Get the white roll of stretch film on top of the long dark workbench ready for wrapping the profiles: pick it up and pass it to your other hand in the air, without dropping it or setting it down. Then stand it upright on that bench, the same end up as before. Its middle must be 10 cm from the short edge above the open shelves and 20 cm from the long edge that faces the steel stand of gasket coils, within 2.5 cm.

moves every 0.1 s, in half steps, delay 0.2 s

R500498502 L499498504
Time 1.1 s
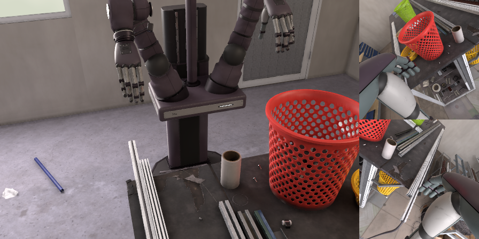C532 R463620487500600500524500403114t515476637i521609641m504609641r487610636l472611618e442569603 L575597520500600500476500597114t515524637i521391641m504391641r487390636l472389618e590567634

hold
Li501500500r500512501l500503502
Li502500500m501500500r501549491l498528508
R501498504 Lm502500500r502571464l501567494
L502498502i502500500r504560438l505576460
Lr503529451l507546439
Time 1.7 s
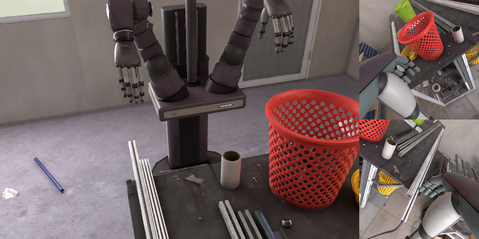C532 R462620486500600500524500403114t515476637i521609641m504609641r487610636l472611618e442569603 L575597521500600500476500597114t515525637i523391641m505391641r489440625l470422626e590567634

Ll504513453
Lr500501492l502498483
Rt500501500i500499500m500499500r500499500l500499500 Lt500499500i500501500m500501500r500500493l501499494
R507500495498502498500t500511502i500488500m500488500r500488500l501490503 L497504495498500502500t500489502i500512500m500512500
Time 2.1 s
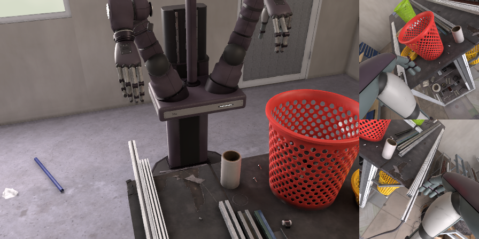C532 R463620487500600500524500403114t515476637i521609641m504609641r487610636l472611618e442569603 L575597520500600500476500597114t515525637i524391641m506391641r492469576l477469566e590567634

R519502485499506494500 L490510484497498506500t500487502l500499497
R533506469500510490500t500516502i500489500m500488500r500488500l500485501 L481518467494496511500t500485502i500511500m500512500
R546508455498514486500t500507500i500490500m500490500r500490500 L475524451494494515500i500511500m500511500
R558512442499518482500t500505500i500495500m500495500r500495500l500497499 L470532436491494519500i500505500m500505500
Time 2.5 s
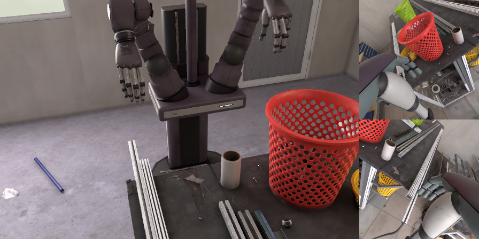C532 R464621485502600500523499403098t515486639i521598641m504599641r487599636l473601621e442569602 L574598519498600499475501597098t515515639i524402641m506402640r492468570l478468562e590567633

R570514432497522479500t500502500i500495500m500495500r500495500l500499500 L463538425488492522500i500505500m500505500
R579518424498524475500t500504501i500499500m500499500r500498500 L459544416486490526500t500504498i500501500m500501500
R586518419496526475500t500508501i500496500m500498500 L455548412485490528500t500497501i500506500m500506500r500499499l500500499
R588520417496526473500t500502500i500499500 L454548410485490530500t500497500i500501500m500501500r500499500l500500501
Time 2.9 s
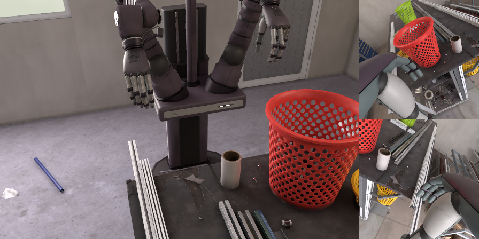C532 R477623473514599499510497401082t515494640i521590641m504590641r488591636l473593621e446570591 L567605505486599493470503595083t515508640i524410641m506410641r492468570l478468563e588567625

R588520417496526473500t500505500i500497500m500498500 L452550407485490530500t500492501i500503500m500503500r500500499l500500499
R588520417496526473500t500496499i500501500m500499500 L452550405483490532500t500499499i500498500m500499500r500500501l500500501
R588520417496526473500 L452552405482488534500t500499500i500502500m500502500r499500500l500500499
R586520417496526473500 L454550410482488534500t500502499i500499500m500499500r500500501l500500501
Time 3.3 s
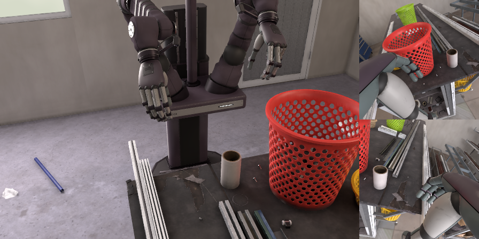C532 R492627459529596494494496400075t515499640i521588641m504589641r488590636l472593621e452573578 L558613489470594484464505593075t515503641i524413641m506413641r492468569l478468562e585569615

R586520419496526473500 L457548416482488536500
R581518424496524475500 L461542425480488533500
R576518431498524477500 L468536436483488532500
R568514440497520479500 L472530449483490528500
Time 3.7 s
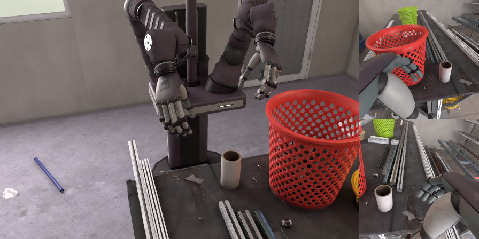C532 R507630444542590488479497402080t515495640i521589641m504589641r488590636l472593621e461577566 L550621473454584472457506590077t515505640i524412641m506412641r492468570l478468563e582571605

R559512447497518481500 L478524460486492526500
R550510455496516485500 L483520469488492522500
R541508462498514488500 L488514476491494519500
R530506476 L490510484494496513500
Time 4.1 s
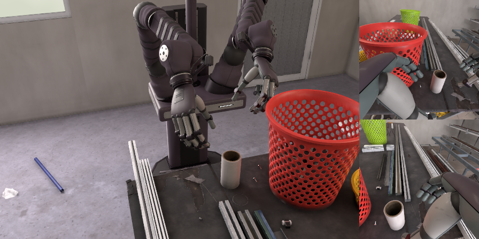C532 R518633434550585482468499405080t515495640i521589641m504589641r488590636l472593621e470582558 L546625464443574463451507587077t515505640i524412641m506412641r492468570l478468563e578573600

R514502486499504496500
R505500497498502498500
hold
hold
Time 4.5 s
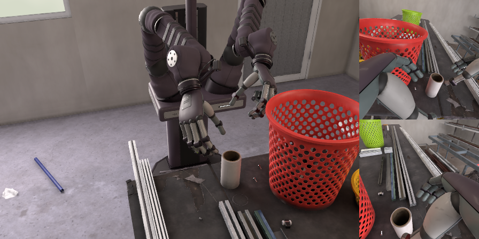C532 R522634430552583480465500406080t515495640i521589641m504589641r488590636l472593621e473584556 L544627461440569460449506586077t515505640i524412641m506412641r492468570l478468563e576573598

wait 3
R501496506 L501496504
R501494506 L501496506
hold
hold
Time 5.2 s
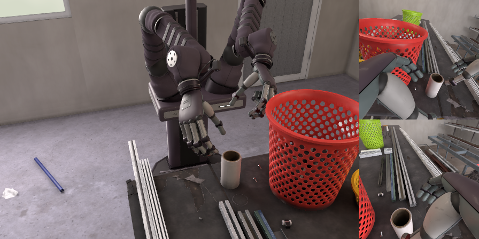C532 R522633430552583480464500407080t515495640i521589641m504589641r488590636l472593621e473584556 L544626461440569460449506586077t515505640i524412641m506412641r492468570l478468563e576573598

hold
R502502502t500501500i500499500r500499500l500499500 L498500502
R511514498 L496504497497498506500
R519530493 L493508491494496511500
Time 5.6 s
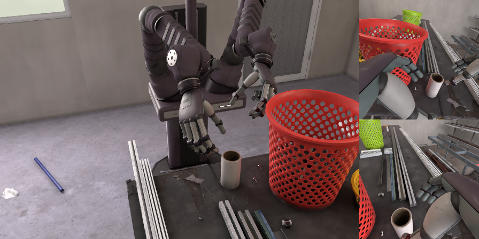C532 R522633431552583480464500407080t515495640i521589641m504589641r488590636l472593621e473584556 L544626462440569460449506586077t515505640i524412641m506412641r492468570l478468563e576573598

R530546489 L492512485491492517500
R532552487 L491514480488492522500
R532550487 L489516480485490528500
R528542490 L489516480485490530500
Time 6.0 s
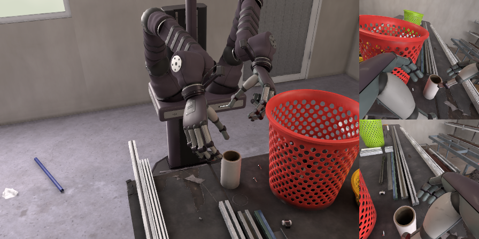C532 R526638429552583480464500407078t515496640i521589641m504589641r488589636l473592621e475585555 L543628460437564456447505584077t515505640i524412641m506412641r492468570l478468563e573573597

R521532493 L489516480485488530500
R514522498t500505500i500495500m500495500r500495500l500495500 L489512482485490528500
R510512500 L490512484488490524500
Rt500510500i500490500m500490500r500490500l500490500 L492510487489492520500e459518477
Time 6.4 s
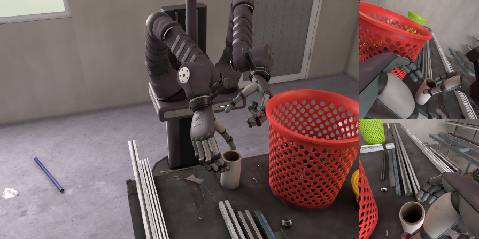C532 R531646427552583480464500407076t515496640i521588641m504588641r488588636l473591621e480589552 L541630455429547447441502581077t515505640i524412641m506412641r492468570l478468563e560575593

R504502501t500511500i500488500m500488500r500488500l500488500 L494510489491494517500e465516480
R502502502t500510500i500488500m500488500r500488500l500488500 L495508493494496513500e473514481
Rt500507500i500488500m500488500r500488500l500488500 Le486510488
Rt500497500i500499500m500495500r500495500l500495500 L498500500497498504500
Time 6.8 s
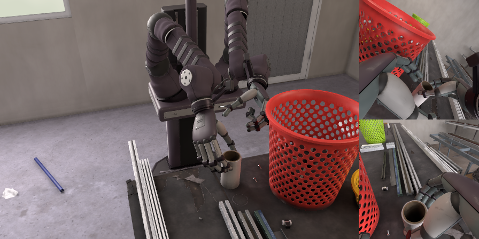C532 R531647427552583480464500407054t515507640i521576641m504576641r488577636l473579621e481589551 L539631452427537442438501578077t515505640i524412641m506412641r492468570l478468563e556577590

Rt500502500i500498499m500500499r500497500l500497500
Rt500512499i500496498m500500498
Rt501520498i499490497m500498498
Rt500517498
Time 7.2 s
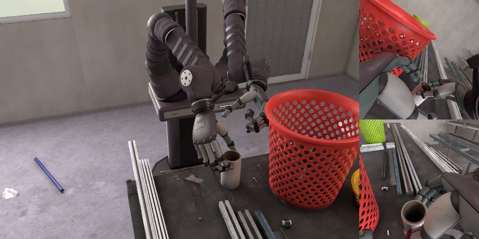C532 R531647427552583480464500407051t516506640i521572641m504572641r488569636l473571621e481589551 L539632452427534441437500578077t515505640i524412641m506412641r492468570l478468563e553578589

Rt500519498i499485497m500491499r500495500l500495500
Rt500518498
R500498502
hold
R500490502 L498500500
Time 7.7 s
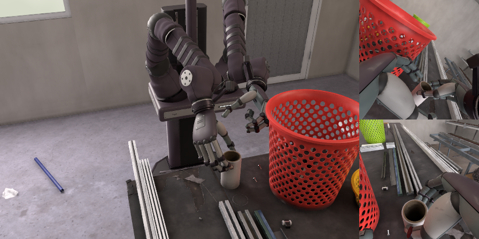C532 R531647427552583480464500407047t515509640i521571641m504571641r488564636l473566621e481589551 L539632452427534441437500578077t515505640i524412641m506412641r492468570l478468563e553578589

R500474502 L491504494
R499454504 L482508487
R495434503 L475510480
R483426507500504500500 L469512477
R458426509500510500500 L466514472
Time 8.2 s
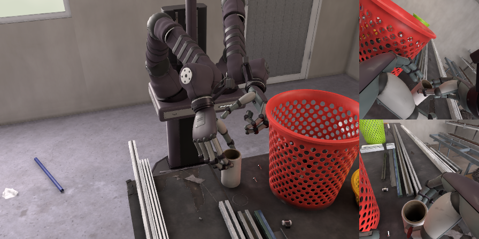C532 R531643427552583480464500407047t515509640i521571641m504571641r488564636l473566621e480589552 L537633450427534441437500578077t515505640i524412641m506412641r492468570l478468563e551580587

R439438513500514500500 L466514472
R429452513500518500500 L466514474
R429468513500518500500 L469514477
R435476512500516500500 L473510479
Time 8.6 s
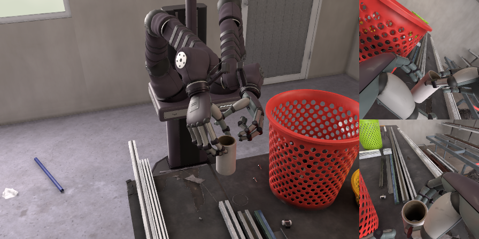C532 R524632428551583477459500409047t515509640i521571641m504571641r488564636l473566621e477585555 L532635445427534441437500578077t515505640i524412641m506412641r492468570l478468563e547584583

R446482510500512500500 L479508482
R458484509500510500500 L484506487
R472490508 L487504492
R485492506
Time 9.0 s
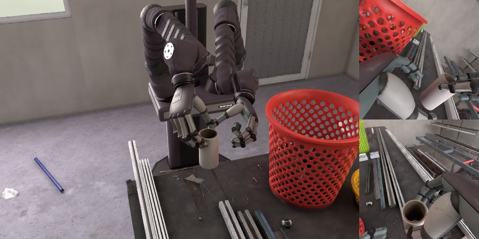C532 R514628428549583473452500412047t515509640i521571641m504571641r488564636l473566621e474582558 L527637441427534441437500578077t515505640i524412641m506412641r492468570l478468563e544586580

R495494503500502502500
hold
L502498502
hold
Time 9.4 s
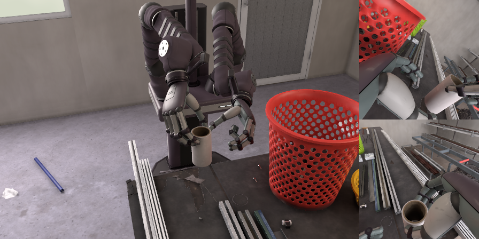C532 R510627429548583471449500414047t515509640i521571641m504571641r488564636l473566621e474581559 L526638440427534441437500578077t515505640i524412641m506412641r492468570l478468563e543588579

R499498504
hold
Rt502520497i499487497m500493498
L504498503
hold
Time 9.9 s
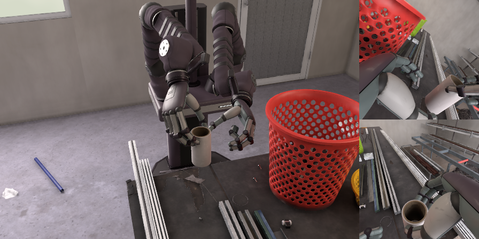C532 R510627429548583471449500414047t515509640i521571641m504571641r488564636l473566621e474581560 L526638440427534441437500578077t515505640i524412641m506412641r492468570l478468563e543588579

hold
hold
hold
L485496492
L469496479498500498500
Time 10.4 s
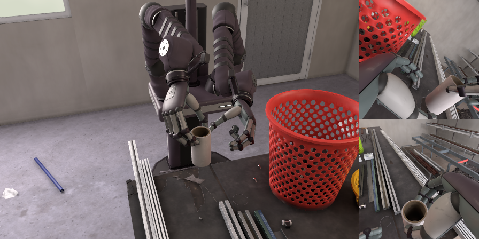C532 R510627429548583471449500414047t516509640i521571641m503571641r488564636l473566621e474581560 L526638440427534441437500578077t515505640i524412641m506412641r492468570l478468563e543588579

L453498466
Rt500519497m501493498 L449498462496500497500
L451498464
L458498469
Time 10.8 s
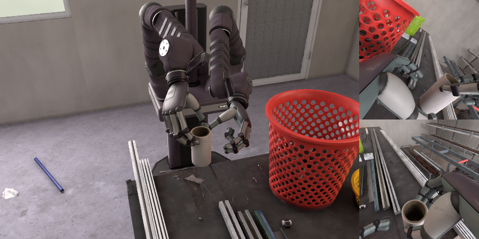C532 R510627429548583471449500414047t516509640i521571641m504571641r488564636l473566621e474581560 L520638435427535441437502578077t515505640i524412641m506412641r492468570l478468563e539592576

L469496477
L480496485t500495500i500504500m500504500
L489496492i500502500m500502500r500500499l500500499
Li500504500m500504500r499500500
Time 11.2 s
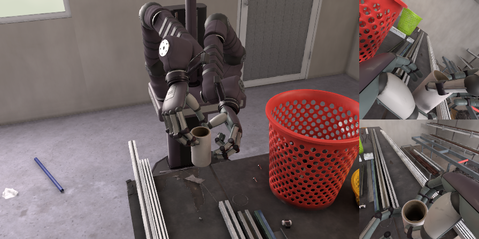C532 R510627429548583471449500414047t515509640i521571641m504571641r488564636l473566621e474581560 L514638430427534440437502578076t515504640i524413641m506413641r492468570l478468563e535598573

L498498500t500489500i500512500m501512500
Lt500489500
L500498502i500512500m500512500
Lt500503500i500500499m500500499r501500500
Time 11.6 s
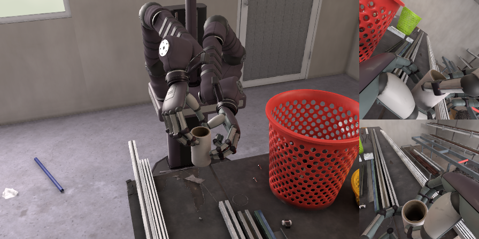C532 R510627429548583471449500414047t515509640i521571641m504571641r488564636l473566621e474581560 L513638429427534440437502578059t515495640i524421641m506421641r491468570l478468562e535599572

Lt500497500i499501499m500501499r501500498l500500499
Lt501488499i499504498m500504497r500500496l500500497
Lt501483499i499508499m500507498r500500496
Lr500500496l500500497
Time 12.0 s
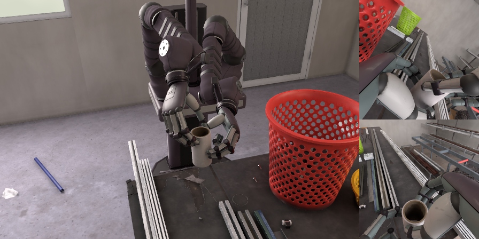C532 R510627429548583471449500414047t515509640i521571641m504572641r488564636l473566621e474581560 L513638429427534440437502578052t515493640i523426640m507426640r491468569l478468562e535599572

Lt501482498i499511498m499511498r500499496l500499497
Lt501481498i499511498m499511498l500499497
Li499511498r500499497l500499497
Lt501480497r500499497l500499497
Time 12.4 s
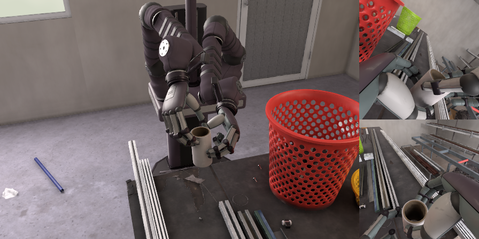C532 R510627429548583471449500414047t515509640i521571641m504572641r488564636l473566621e474581560 L513638429428534440437502578048t515492640i523429640m506428640r491467563l478467557e535599572

Rt500510499i500493499m500496499 Lr500499497l500499497
Rt499500500i500499500m500499500
R501496504t500498500i500502500m500502500r500502500l500502500 Lr500499498l499499498
Rt500496500i500504500m500504500r500505500l500505500
R497488506t500491499i500511499m500510499r500512500l500513501 Lr500498498l499499499
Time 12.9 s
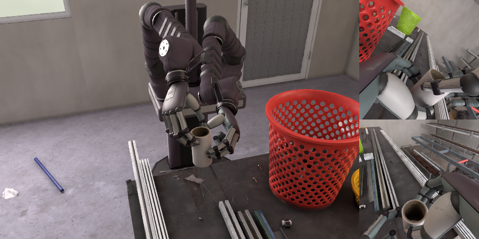C532 R510627429548583471449500414049t516509640i521572641m504572641r488564636l473566621e474581560 L513638429428534440437502578048t515492640i523429640m506428640r491466560l478466553e535599572

R490476511t500485499i500516499m500516499r500519500l500519500
R477456519t500490499i500512499m500512499l500517499 L500504498500496500500
R465440529t500496500r500513500l500513499 L498514489502492500500
R455430541r500507500 L493530479502486502500
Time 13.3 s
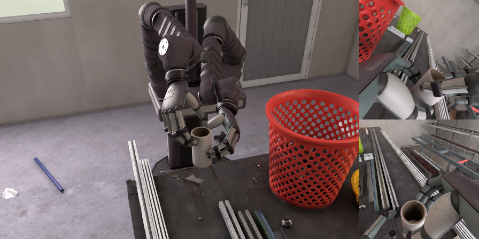C532 R509625429548583471449500414075t515496639i521586641m504585641r488580636l473583621e472580561 L513638429428534440437502578048t515491640i523429641m506428640r491464557l477465552e534599572

R446434556 L490542472502480502500
R445444568t500501500 L490550472502480502500
R446456572 L489550478500482502500
R453466567 L494548485500486502500
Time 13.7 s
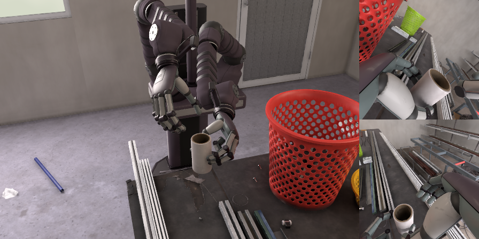C532 R501615436548583471449500414079t515495639i521589640m504589640r488589636l473592621e465575569 L512644425432535435431501572048t515491640i523429641m506428640r491464557l477465552e525609570

R462474559 L497548493
R473482542 L498542498500494500500
R486490526 L502536500
L502526502498496500500
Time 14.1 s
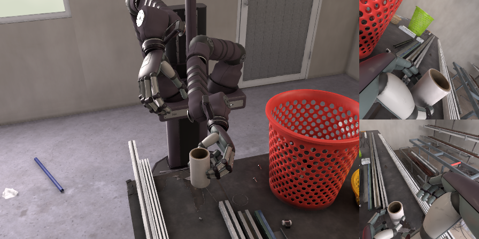C532 R493609446548583471449499414078t515496639i521589640m504589640r488589636l473592621e458571578 L511652422437534430426500567048t515491640i523429641m506428640r491464557l477465552e518620568

L502520502t500481497l500499500
L501512504
hold
hold
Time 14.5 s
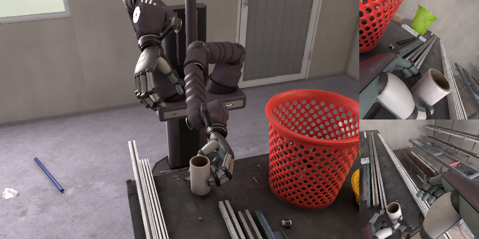C532 R491609448548583471449500414078t515496639i521589640m504589640r488589636l473592621e457571579 L511657421438534429425500566048t515491640i523429641m506428640r491464557l477465552e516624568

L502500502
hold
L502500502
hold
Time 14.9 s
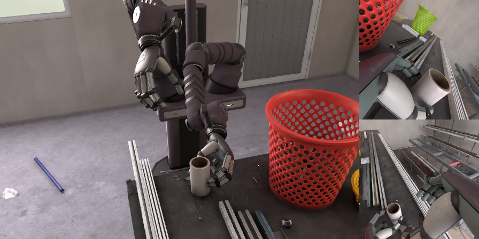C532 R491609448548583471449500414078t515496639i521589640m504589640r488589636l473592621e457571579 L511658421438534429424500566048t515491640i523428641m506428640r491464557l477464552e516624568

hold
hold
R504496503
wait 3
Lt499481498i499512497m500511497
hold
Lt499486499i499509498m500508498
Lt500495500i500503500m500503500
L503500505t500501500i500499500m500499500
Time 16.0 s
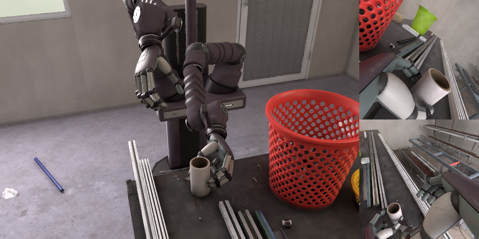C532 R492609448548583471449500414078t515496639i521589640m504589640r488589636l473592621e458571579 L511658421438534429424500566048t515491640i524429641m506428640r491464557l477464552e516624568

Lt500503500i500497500m500497500
L503498505t500504500i500495500m500495500
L508490511t499514499i499483499m500483499r500502505l501502504
L515482519t499511500i500485500m500486500r500502506l501504507
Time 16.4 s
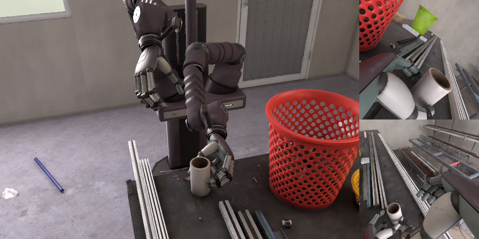C532 R492609448548583471449500414078t515496639i521589640m504589640r488589636l473592621e458571579 L511658422439534429424500565055t516495640i524425641m506425641r491464557l477464552e516624568

L527472533t499507500i500490500m500491500r500502506l501503507
L537464544i500499500r500501507l500501506e508436528
L545454560t500499500i500501500r500502506l500501504e510418540
L543446572r500502505e512408551
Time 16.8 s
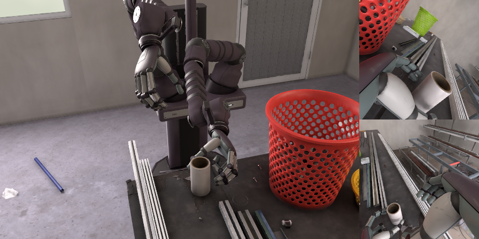C532 R492609448548583471449500414078t515496639i521589640m504589640r488589636l473592621e457571579 L514656425439534429424501565079t515505640i523411641m506411641r491466564l478468559e516620570

R501498504 L538442581e513406559
L527444585r500500501e512412565
L520448580e510424564
L515454573e509436560
